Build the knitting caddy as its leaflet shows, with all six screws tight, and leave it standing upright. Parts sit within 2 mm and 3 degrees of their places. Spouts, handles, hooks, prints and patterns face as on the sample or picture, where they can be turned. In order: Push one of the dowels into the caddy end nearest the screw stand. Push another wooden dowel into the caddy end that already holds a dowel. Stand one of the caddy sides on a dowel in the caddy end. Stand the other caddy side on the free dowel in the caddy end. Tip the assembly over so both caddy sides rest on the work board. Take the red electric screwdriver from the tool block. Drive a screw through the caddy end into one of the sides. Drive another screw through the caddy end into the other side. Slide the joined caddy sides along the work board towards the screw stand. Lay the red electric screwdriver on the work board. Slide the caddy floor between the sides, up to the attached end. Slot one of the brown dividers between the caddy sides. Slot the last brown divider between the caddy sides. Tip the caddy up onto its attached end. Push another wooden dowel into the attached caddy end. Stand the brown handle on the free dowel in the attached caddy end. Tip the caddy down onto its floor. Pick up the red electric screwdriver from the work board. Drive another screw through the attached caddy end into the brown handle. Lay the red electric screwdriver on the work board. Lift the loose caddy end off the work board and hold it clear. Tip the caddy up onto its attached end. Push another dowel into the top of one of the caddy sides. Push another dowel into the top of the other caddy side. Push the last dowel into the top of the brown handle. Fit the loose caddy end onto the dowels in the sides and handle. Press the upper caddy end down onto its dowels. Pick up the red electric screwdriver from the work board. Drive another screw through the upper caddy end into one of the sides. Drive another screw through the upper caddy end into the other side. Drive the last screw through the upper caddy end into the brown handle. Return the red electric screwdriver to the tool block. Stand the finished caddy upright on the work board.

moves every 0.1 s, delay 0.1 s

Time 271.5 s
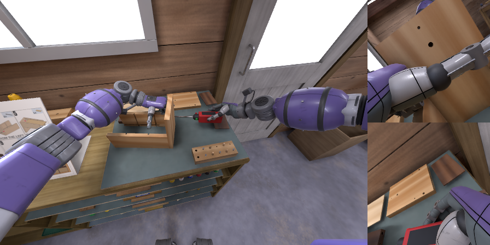C549 R529606352411545491511540591035t504520623i521568624m504572625r487576622e605537281 L481611352542591499409542501010t623481541i521456559m506455559r489448575e419569287 E500549

Li500500501
Li500500501
Li500500501
Li500500501
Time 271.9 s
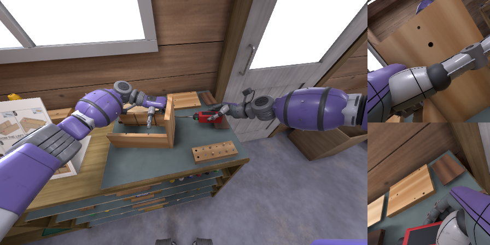C549 R529606352411545491511540591035t504520623i521568624m504572625r487576622e605537281 L481611352542591499409542501010t623481541i521456559m506455559r489448575e419569287 E500549

Li500500501
Li500500501
Li500500501
Li500500501
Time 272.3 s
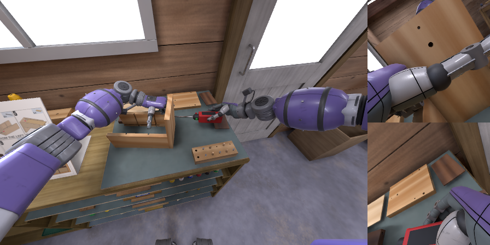C549 R529606352411545491511540591035t504520623i521568624m504572625r487576622e605537281 L481611352542591499409542501010t623481541i521456559m506455559r489448575e419569287 E500549

Li500500501
Li500500501
R493501499 Li500500501
Li500500501
